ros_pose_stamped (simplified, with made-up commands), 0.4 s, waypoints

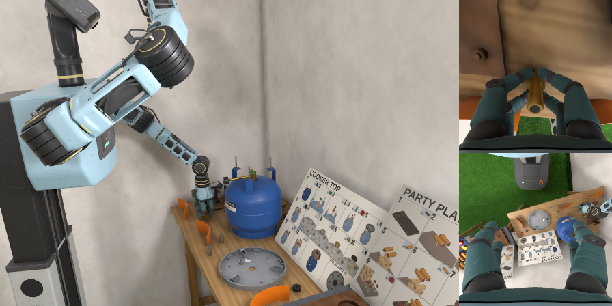R 282 48 1338, 0 0 -100, 0 100 0, 112, tips 19 -66 131, 19 66 131, -19 66 131, -19 -66 131. L 354 467 721, 0 -1 -100, 38 -92 0, 6, tips 20 10 130, 19 -12 130, -19 -7 129, -19 5 129. Base. Camera 371 -1014 1466, 7 95 -31, 99 -9 -5
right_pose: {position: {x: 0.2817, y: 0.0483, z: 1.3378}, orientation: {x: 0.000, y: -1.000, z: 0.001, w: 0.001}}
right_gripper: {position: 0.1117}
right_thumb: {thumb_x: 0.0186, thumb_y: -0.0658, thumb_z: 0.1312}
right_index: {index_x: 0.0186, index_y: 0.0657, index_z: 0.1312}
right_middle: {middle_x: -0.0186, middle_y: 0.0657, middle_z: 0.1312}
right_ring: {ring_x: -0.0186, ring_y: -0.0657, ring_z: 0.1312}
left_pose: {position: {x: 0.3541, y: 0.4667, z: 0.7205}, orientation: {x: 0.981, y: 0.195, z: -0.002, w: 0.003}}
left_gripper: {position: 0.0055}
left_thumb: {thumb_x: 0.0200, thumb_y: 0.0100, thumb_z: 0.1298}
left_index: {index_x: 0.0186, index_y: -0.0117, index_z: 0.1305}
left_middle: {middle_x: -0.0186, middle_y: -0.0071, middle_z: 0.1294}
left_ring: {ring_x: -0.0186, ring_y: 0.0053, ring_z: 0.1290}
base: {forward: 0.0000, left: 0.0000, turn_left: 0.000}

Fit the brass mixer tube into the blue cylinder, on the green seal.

right_pose: {position: {x: 0.2817, y: 0.0475, z: 1.3375}, orientation: {x: 0.000, y: -1.000, z: 0.000, w: 0.001}}
left_pose: {position: {x: 0.3541, y: 0.4667, z: 0.7905}, orientation: {x: 0.981, y: 0.195, z: -0.002, w: 0.003}}
left_gripper: {position: 0.0000}
left_thumb: {thumb_x: 0.0187, thumb_y: -0.0078, thumb_z: 0.1210}
left_index: {index_x: 0.0186, index_y: 0.0154, index_z: 0.1145}
left_middle: {middle_x: -0.0186, middle_y: 0.0140, middle_z: 0.1174}
left_ring: {ring_x: -0.0186, ring_y: -0.0147, ring_z: 0.1172}
base: {forward: -0.0007, left: -0.0003, turn_left: 0.000}
